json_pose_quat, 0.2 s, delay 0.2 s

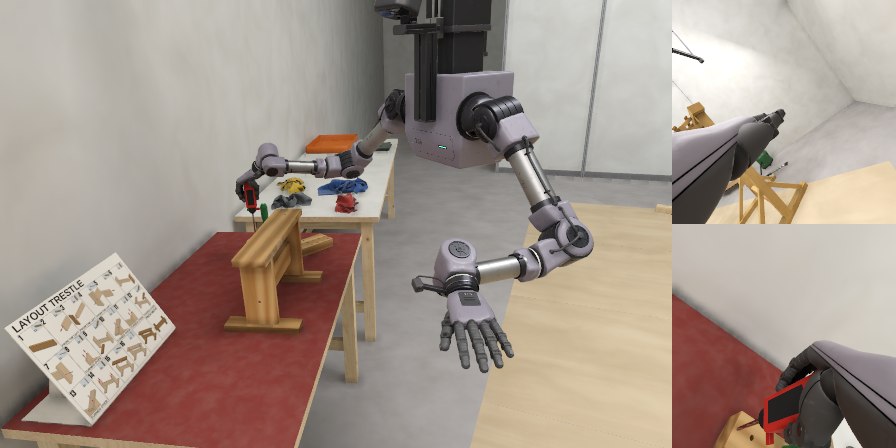R 502 -653 266, -4 -15 -99, 73 -68 8, 31, tips -8 20 121, 22 61 123, 5 70 125, -13 77 122, -32 64 109. L 435 609 269, 21 42 -88, -40 -79 -47, 29, tips 55 -104 74, 30 -143 97, 5 -153 102, -20 -145 97, -44 -122 85. Base. Camera 896 1153 801, -37 -86 -34, -91 41 -6
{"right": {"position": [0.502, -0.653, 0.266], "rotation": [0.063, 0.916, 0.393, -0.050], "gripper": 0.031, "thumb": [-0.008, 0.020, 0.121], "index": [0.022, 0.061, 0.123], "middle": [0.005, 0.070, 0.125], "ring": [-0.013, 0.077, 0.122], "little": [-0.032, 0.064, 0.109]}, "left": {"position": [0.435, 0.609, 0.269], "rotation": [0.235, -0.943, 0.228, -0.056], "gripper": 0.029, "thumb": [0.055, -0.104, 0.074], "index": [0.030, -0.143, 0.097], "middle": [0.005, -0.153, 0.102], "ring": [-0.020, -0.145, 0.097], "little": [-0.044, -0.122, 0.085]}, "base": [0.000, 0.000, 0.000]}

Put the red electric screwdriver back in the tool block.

{"right": {"position": [0.474, -0.708, 0.246], "rotation": [0.060, 0.938, 0.336, -0.058], "gripper": 0.016, "thumb": [0.009, 0.067, 0.104], "index": [0.020, 0.043, 0.115], "middle": [0.005, 0.056, 0.120], "ring": [-0.011, 0.069, 0.121], "little": [-0.031, 0.065, 0.109]}, "left": {"position": [0.436, 0.609, 0.269], "rotation": [0.235, -0.943, 0.227, -0.056]}}
